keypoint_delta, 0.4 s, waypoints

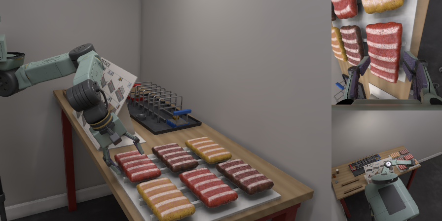R -94 448 806, 44 87 24, -77 50 -40, 79. Base. Camera 505, 2 34 94, 100 -5 0

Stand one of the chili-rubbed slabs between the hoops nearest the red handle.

R515517508469521484530481515 B500500500
